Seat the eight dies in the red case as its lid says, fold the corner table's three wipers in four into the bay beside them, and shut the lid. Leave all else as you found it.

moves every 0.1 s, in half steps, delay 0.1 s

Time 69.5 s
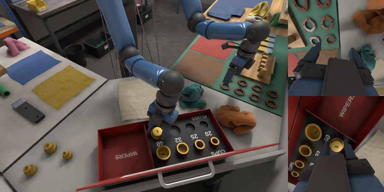C550 R507636314485597479420500560045e478603392 L601630382500600500423500436094e565594450

hold
hold
R499486501
R499468501
R496454499
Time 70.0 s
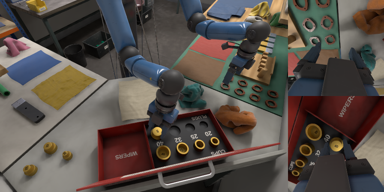C550 R506634314485597479420500560045e478603392 L601630382500600500423500436094e565594450

R486448497497498500500
R458460491494494500500
R427480485496490501500
R407494482497488503500
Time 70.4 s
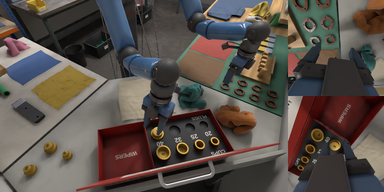C550 R500625313486596476418502557045e477603391 L601630382500600500423500436094e565594450

R403496480496488501500
R403496480496488501500
R403496480497488503500
R404498482497488503500
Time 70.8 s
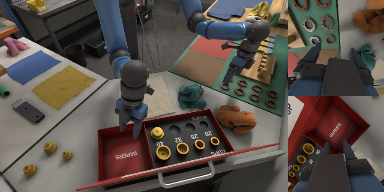C550 R478624308487595472413502549045e467606392 L601630382500600500423500436094e565594450

R404498482497488503496
R403500480497488503500
R404502479497488503500
R403502480499488501500
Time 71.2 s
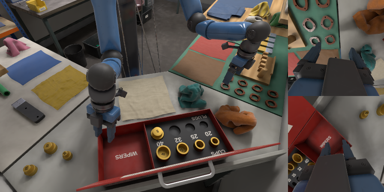C550 R457624304488594469408502540041e458607392 L601630382500600500423500436094e565594450

R404502482499488501500
R404504482497488503500
R404506482497488503500
R407508482500488503500
